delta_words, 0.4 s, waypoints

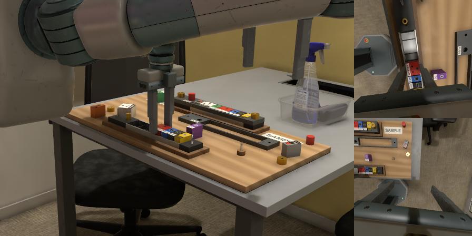R 205 208 1015, 0 100 0, 61 0 -79, 128. L -35 437 1284, 0 100 0, 72 0 69, 44. Camera 497, 1 30 95, 100 -2 0

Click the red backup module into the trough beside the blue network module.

R right 0 tipaway 0 L down 1 tipaway 0 open 16
